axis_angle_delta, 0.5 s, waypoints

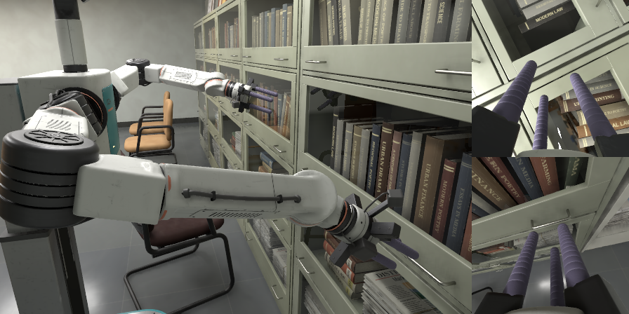R 705 -550 956, 82 0 -58, 29 -86 41, 40. L 697 225 1142, 82 -51 -27, -14 28 -95, 66. Camera 274 -1046 1345, 20 93 -30, 98 -22 -2

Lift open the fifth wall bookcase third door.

right position: 0.0 0.0 0.0; rotation: 0.75 -0.64 -0.16 0.1
left position: 2.5 1.2 -3.0; rotation: 0.61 -0.78 -0.14 12.2
